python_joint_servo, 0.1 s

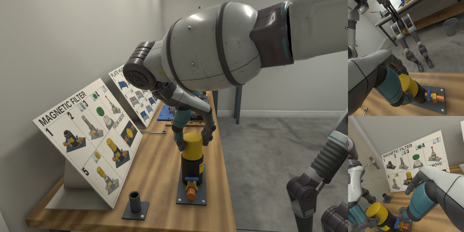R joints 47 51 -36 128 24 -50 103, 678 -108 174, 31 76 -57, 93 -37 0, 24, tips 21 27 153, 22 89 155, 9 54 92. L joints 116 22 -105 73 128 -94 -121, 705 42 147, 0 -2 -100, 98 20 0, 50, tips 20 -24 153, 30 -93 155, 6 -95 155. Torso joints 466. Base. Camera 900 554 457, -25 -89 -39, -96 28 -3
right.servo_j([0.820, 0.890, -0.630, 2.227, 0.427, -0.872, 1.791])
right.gripper.move(0.024)
right.move_thumb(0.021, 0.027, 0.153)
right.move_index(0.022, 0.089, 0.155)
right.move_middle(0.009, 0.054, 0.092)
left.servo_j([2.023, 0.381, -1.834, 1.280, 2.238, -1.646, -2.108])
left.gripper.move(0.050)
left.move_thumb(0.020, -0.024, 0.153)
left.move_index(0.030, -0.093, 0.155)
left.move_middle(0.006, -0.095, 0.155)
torso.move(0.466)
base.move(0.000, 0.000, 0.000)

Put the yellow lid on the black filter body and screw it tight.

right.servo_j([0.817, 0.889, -0.631, 2.226, 0.424, -0.870, 1.791])
right.move_thumb(0.022, 0.026, 0.153)
right.move_middle(0.008, 0.054, 0.093)
left.servo_j([2.036, 0.298, -1.869, 1.254, 2.123, -1.807, -2.419])
left.gripper.move(0.035)
left.move_thumb(0.020, -0.040, 0.150)
left.move_index(0.030, -0.082, 0.153)
left.move_middle(0.006, -0.087, 0.153)
torso.move(0.467)
